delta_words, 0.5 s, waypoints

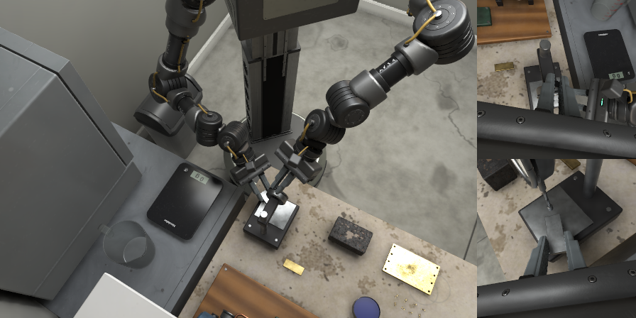R 18 1122 424, 42 69 -59, -81 0 -58, 24. L 51 953 380, -52 76 -40, -62 0 79, 8. Camera 1180, -5 90 44, 100 5 0

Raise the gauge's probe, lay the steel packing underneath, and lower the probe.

R right 19 down 3 near 27 tipaway 0 close 11 L left 1 down 2 away 1 tipaway 0 close 8
